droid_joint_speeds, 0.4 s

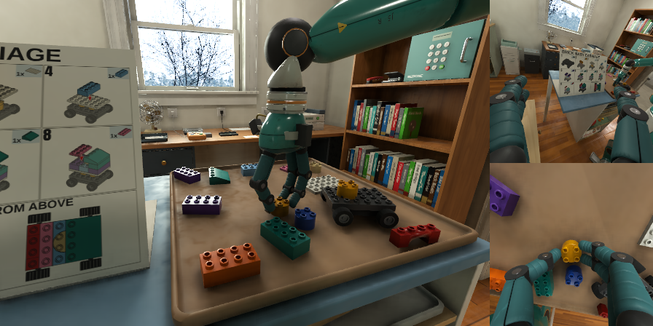R joints 73 91 -75 119 -89 72 -38, 374 -354 910, 1 1 -100, -12 -99 -1, 26, tips 0 -24 145, 12 19 146, -12 20 146. L joints 19 63 43 88 -59 88 -121, 421 456 1198, 58 -79 -19, -76 -61 22, 126, tips 0 75 145, 12 -74 147, -12 -74 147. Torso joints 481. Base. Head -45 17. Camera 174 -66 1082, 67 -68 -29, -71 -70 0

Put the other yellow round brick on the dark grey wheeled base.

[0.00, 0.00, 0.00, 0.00, 0.00, 0.00, 0.00, 0.93, 0.000, 0.022, -0.009, 0.000, -0.017, -0.004, 0.000, -0.018, -0.005, 0.00, 0.00, 0.00, 0.00, 0.00, 0.00, 0.00, 0.00, 0.000, 0.000, 0.000, 0.000, 0.000, 0.000, 0.000, 0.000, 0.000, 0.000, 0.000, 0.000, 0.000, 0.00, 0.00]
